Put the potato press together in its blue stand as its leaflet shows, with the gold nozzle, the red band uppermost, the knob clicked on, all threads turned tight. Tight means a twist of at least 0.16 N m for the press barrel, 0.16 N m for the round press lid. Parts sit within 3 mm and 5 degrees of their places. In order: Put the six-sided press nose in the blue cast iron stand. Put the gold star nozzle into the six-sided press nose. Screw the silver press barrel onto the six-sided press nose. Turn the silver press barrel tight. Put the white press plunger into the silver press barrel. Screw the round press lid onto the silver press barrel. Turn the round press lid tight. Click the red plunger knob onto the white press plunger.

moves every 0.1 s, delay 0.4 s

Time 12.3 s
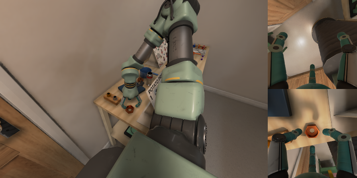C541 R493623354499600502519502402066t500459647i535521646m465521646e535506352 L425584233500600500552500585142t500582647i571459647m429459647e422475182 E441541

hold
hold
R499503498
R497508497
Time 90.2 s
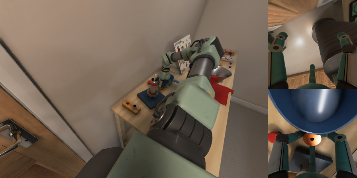C541 R554634410499600500549500413049t500467646i527516646m472516646e572540351 L424583232500600500552500585142t500582647i571459647m429459647e421475182 E441541

R489436483520474493500e517441464
R485430477521466491500
R481429472517461489500
R479430471511458487500
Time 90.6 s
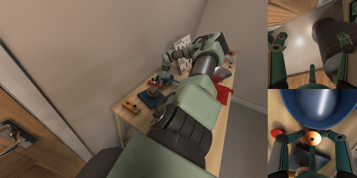C541 R554629410501600505553504415049t500467646i527516646m472516646e573536349 L424583232500600500552500585142t500582647i571459647m429459647e421475181 E441541

R477433470504456486500
R476435469497456486500
R475437467491456488500
R474440465485458491500
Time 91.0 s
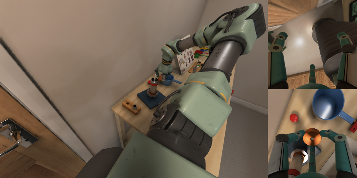C541 R550607404505596529581513443049t500467646i527516646m472516646e578516337 L424583233500600500552500585142t500582647i571459647m429459647e421475182 E441541

R473446465482463494500
R473457466480469498500
R476475470481476500500i480487491
R482497477482482502500
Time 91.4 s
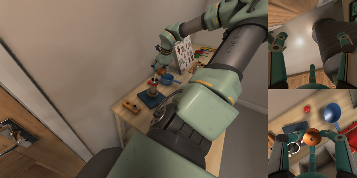C541 R542586394505596529599498488049t500467646i527516646m472516646e576501326 L424583233500600500552500585142t500582647i571459647m429459647e421475182 E441541

R489514485486488502500
R494522492490493501500
R498518496495497501500
R500511497
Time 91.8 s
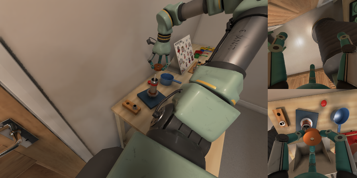C541 R534574384502599510597496523049t500467646i527516646m472516646e573495323 L424583233500600500552500585142t500582647i571459647m429459647e422475182 E441541

hold
hold
hold
R500498499
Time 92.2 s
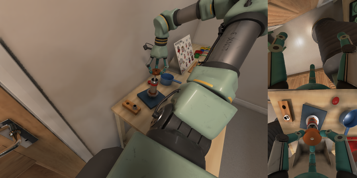C541 R531580381500600499595500532049t500467646i527516646m472516646e571498327 L424583233500600500552500585142t500582647i571459647m429459647e422475182 E441541

hold
R500500499
R500503499
R501505500
R501506500
R501506500
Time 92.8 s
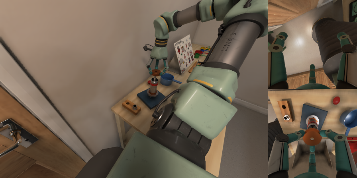C541 R531581381500600499595500532049t500467646i527516646m472516646e572498328 L424583233500600500552500585142t500582647i571459647m429459647e422475182 E441541

R500505499
R500505498
R500505498
R501506498
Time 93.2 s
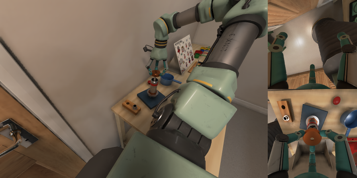C541 R531582381500600499595500532049t500467646i527516646m472516646e572499329 L424583233500600500552500585142t500582647i571459647m429459647e422475182 E441541

R501506499
R501506499
R500506499
R500505499
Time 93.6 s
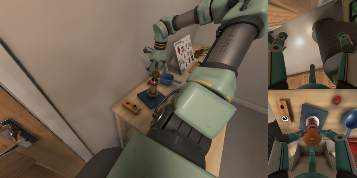C541 R531585381500600499595500532049t500467646i527516646m472516646e572500330 L424583233500600500552500585142t500582647i571459647m429459647e422475182 E441541

R500505498
R501505498
R501506498
R500506499
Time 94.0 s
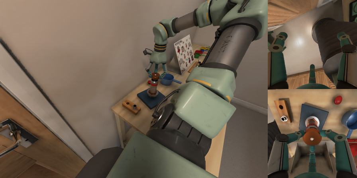C541 R531587381500600499595500532049t500467646i527516646m472516646e572501330 L424583233500600500552500585142t500582647i571459647m429459647e422475182 E441541

R500506499
R500505499
R500505498
R500505498
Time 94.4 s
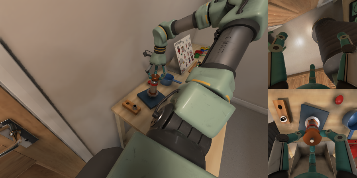C541 R531590381500600499595500532049t500467646i527516646m472516646e573502331 L424583233500600500552500585142t500582647i571459647m429459647e422475182 E441541

R501505498
R501504499
hold
hold
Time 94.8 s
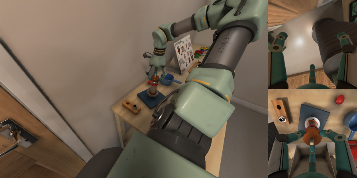C541 R531592381500600499595500532049t500467646i527516646m472516646e573504332 L424583233500600500552500585142t500582647i571459647m429459647e422475182 E441541

R500498499
hold
hold
hold
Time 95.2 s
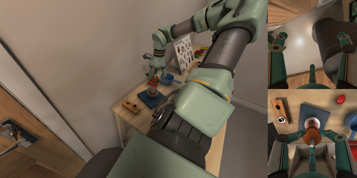C541 R531593381500600499595500532049t500467646i528516646m472516646e573504333 L424583233500600500552500585142t500582647i571459647m429459647e422475182 E441541

hold
Ri481486491m520488492
R501499498500503500500
R501499498500508500500
R501499499500518500500
R501499499500531500500
R501499499500545500500
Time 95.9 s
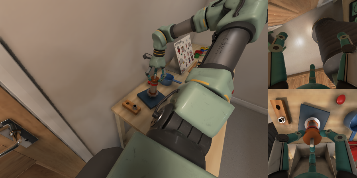C541 R531593381500600499595500532049t500467646i528516646m472516646e573504333 L424583233500600500552500585142t500582647i571459647m429459647e422475182 E441541

R501499499500558500500
R501499499500567500500i479488491m518487492
R502499499501573500500
R502499498500575500500
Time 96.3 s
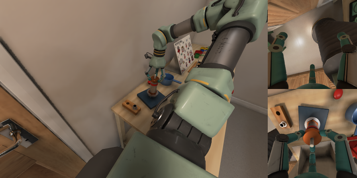C541 R531593381500600499599500510049t500467646i528515646m473516646e572504333 L424583233500600500552500585142t500582647i571459647m429459647e422475182 E441541

R502499498500576500500
R501499498500576500500
R501499498500576500500
R501499497500576499500
